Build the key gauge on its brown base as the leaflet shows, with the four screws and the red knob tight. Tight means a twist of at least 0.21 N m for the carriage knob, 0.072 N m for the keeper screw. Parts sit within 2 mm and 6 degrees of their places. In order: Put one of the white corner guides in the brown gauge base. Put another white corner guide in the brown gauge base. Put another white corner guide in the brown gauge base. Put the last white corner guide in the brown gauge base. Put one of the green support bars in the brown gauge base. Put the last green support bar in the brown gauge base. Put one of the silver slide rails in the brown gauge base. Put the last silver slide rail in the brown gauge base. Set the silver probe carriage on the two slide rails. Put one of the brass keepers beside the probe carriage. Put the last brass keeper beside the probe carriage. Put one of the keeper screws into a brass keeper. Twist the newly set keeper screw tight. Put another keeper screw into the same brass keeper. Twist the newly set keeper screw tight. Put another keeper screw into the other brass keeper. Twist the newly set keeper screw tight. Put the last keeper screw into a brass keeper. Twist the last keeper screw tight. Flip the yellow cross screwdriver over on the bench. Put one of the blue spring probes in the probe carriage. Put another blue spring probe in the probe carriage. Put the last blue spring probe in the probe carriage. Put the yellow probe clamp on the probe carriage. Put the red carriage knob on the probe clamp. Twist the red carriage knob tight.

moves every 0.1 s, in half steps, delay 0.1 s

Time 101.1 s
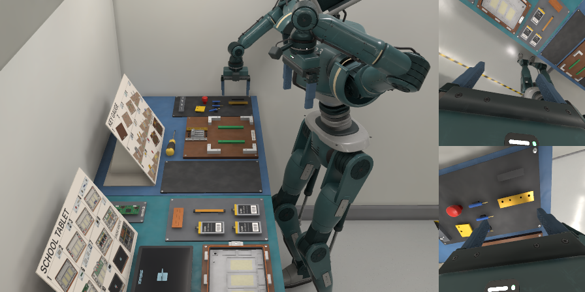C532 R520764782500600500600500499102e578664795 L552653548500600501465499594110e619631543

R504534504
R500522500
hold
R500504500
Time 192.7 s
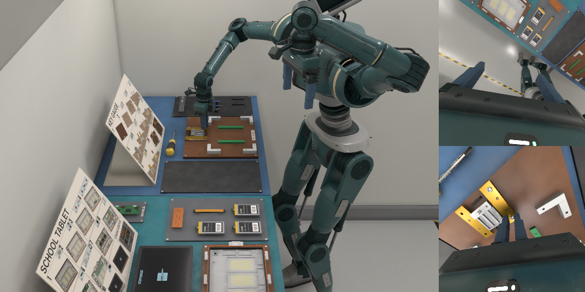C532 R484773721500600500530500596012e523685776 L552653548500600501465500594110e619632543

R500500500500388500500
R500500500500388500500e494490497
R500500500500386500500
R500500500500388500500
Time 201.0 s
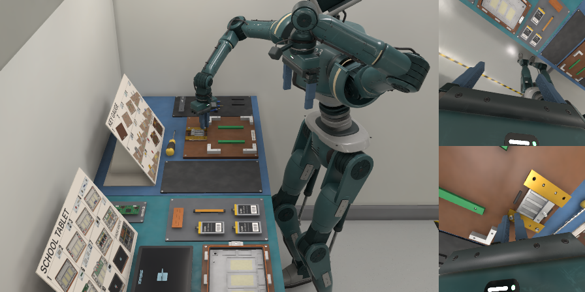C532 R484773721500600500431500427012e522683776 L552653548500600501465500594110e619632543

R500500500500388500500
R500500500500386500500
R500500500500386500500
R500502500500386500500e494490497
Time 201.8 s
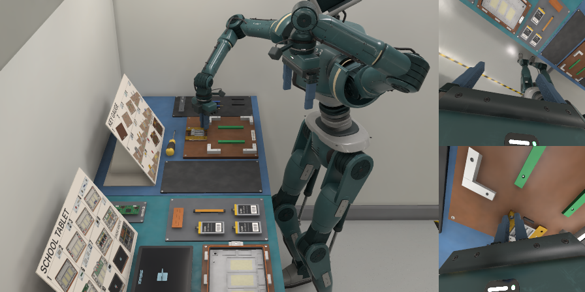C532 R484774721500600500568500427012e521681775 L552653548500600501465500594110e619632543

R500500500500500500488
hold
hold
hold
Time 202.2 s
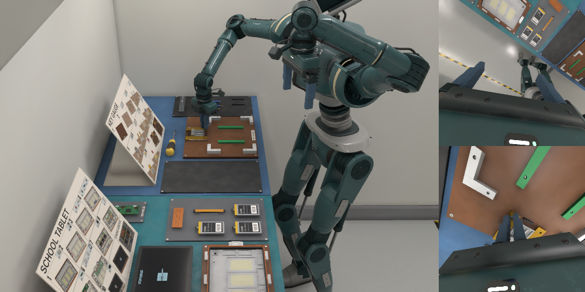C532 R484774721500600500570500429008e521681775 L552653548500600501465500594110e619632543

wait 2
R500500500500544500500
R500500500500588500500
R500502500500606500500
R500502500500606500500
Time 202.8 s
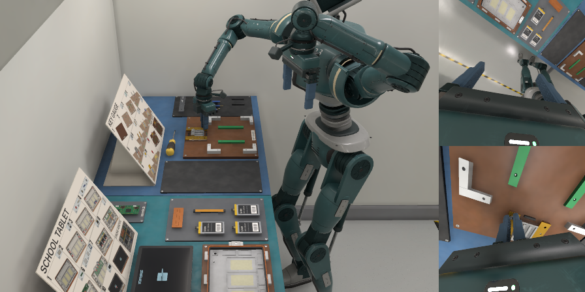C532 R484774721500600500545500411007e521681775 L552653548500600501465500594110e619632543

R502502500500608500500
R502502500500606500500
R502502498500608500500e498500498
R500502498500608500500
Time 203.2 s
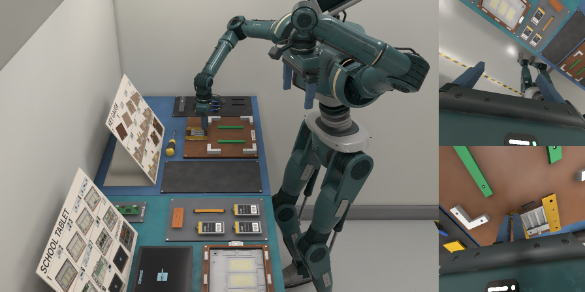C532 R484774722500600500469500405007e522682775 L552653548500600501465500594110e619632543

R500502498500606500500
R500502498500606500500
R500502496498606500500
R500502496498608500500
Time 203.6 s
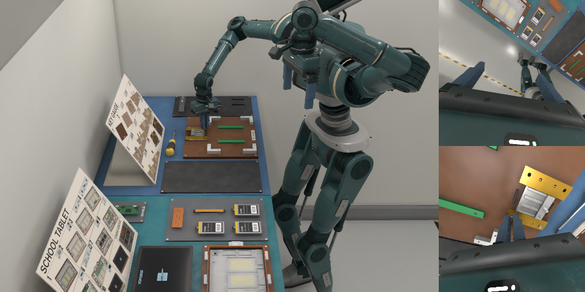C532 R484774722500600501411500454007e522683775 L552653548500600501465500594110e619632543

R500502496498608500500e498502498
R498502496500606500500
R498502496500608500500
R498502496498606502500
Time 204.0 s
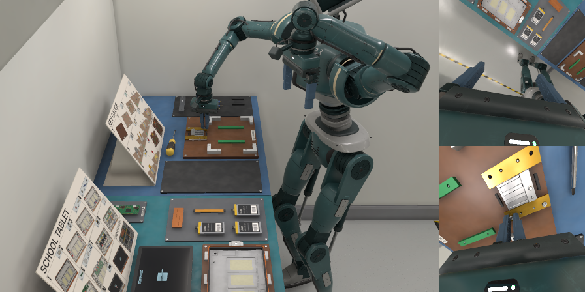C532 R485774722500600501405500531007e522683776 L553653548500600501465500594110e619632543

R498502496498608502500
R496502496500608502500
R496502498500606500500e498502498
R496502498498606502500
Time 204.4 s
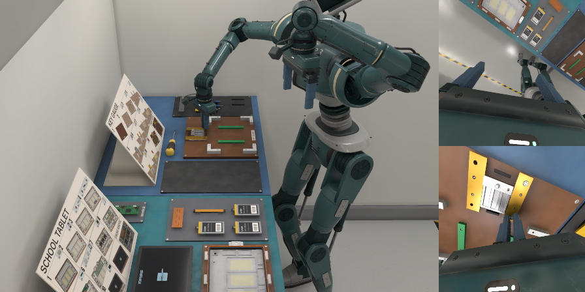C532 R485774722500600501455499589007e523685776 L553653548500600501465500594110e619632543

R496502498498608502500
R496502498500600502511
R498500498500564500500
R498500500500526500500
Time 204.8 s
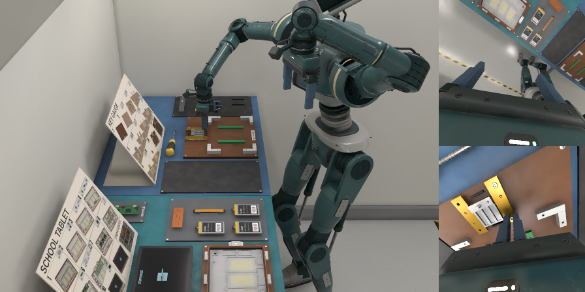C532 R485774722500600500528500596010e523685776 L553653548500600501465500594110e619632543

R498500498
hold
hold
R500488498
R498474500
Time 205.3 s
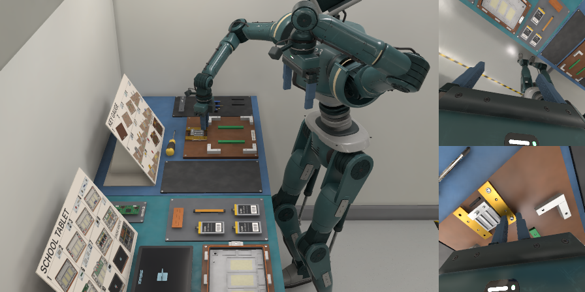C532 R484774722500600501539499592018e523686776 L552653548500600501465500594110e619632543

R495454508
R490444523500496500500
R477460552500484500500
R465480581500476500500
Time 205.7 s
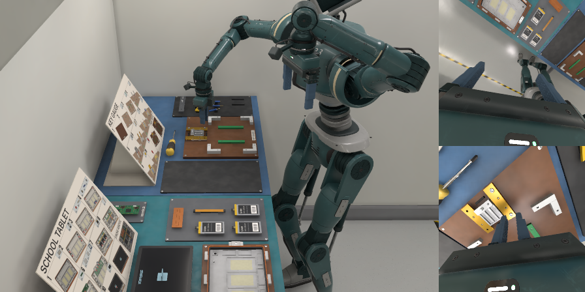C532 R484766724500600500538500592019e525682779 L552653548500600501465500594110e619632543

R459496597500472500500
R459500597500472500500
R457500597500472500500
R457500595500472500500
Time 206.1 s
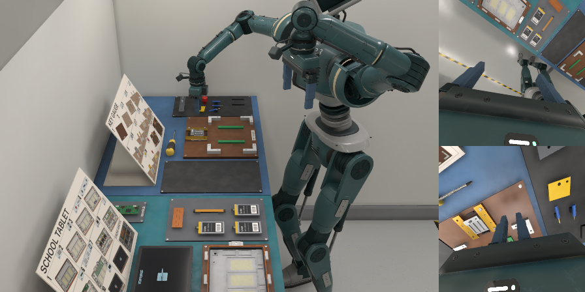C532 R476763742500600500520500598019e531678783 L552653548500600501465500594110e619632543

R459500597500472500500
R459500597502472500500
R459500595502472500500e487500493
R459502595500472500500
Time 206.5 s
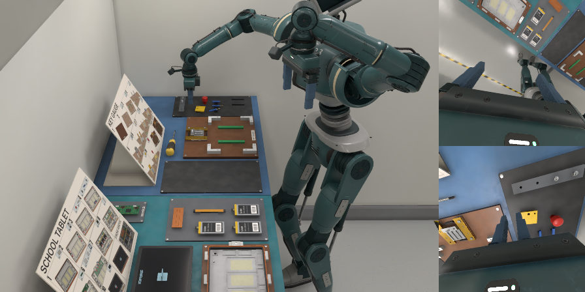C532 R467763763500600500500500600019e532677784 L552653548500600501465500594110e619632543

R459502595500472500500
R462506589502474500500
R472516564502480500500
R485528537
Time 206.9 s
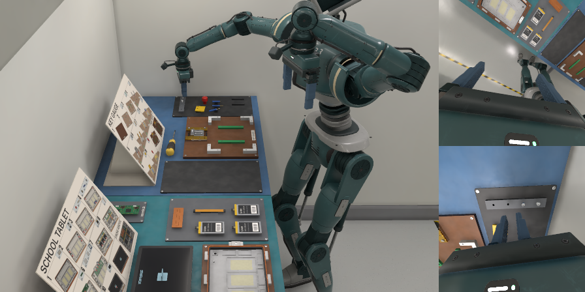C532 R458764782500600500480500598019e527680780 L552653548500600501465500594110e619631543

R492528517
R497518506
R500508500500498500500
hold
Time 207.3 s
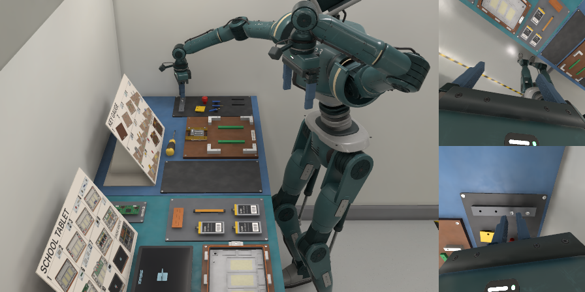C532 R456768787500600500476500597019e524684777 L552653548500600501465500594110e619631543

hold
R500502500
hold
hold
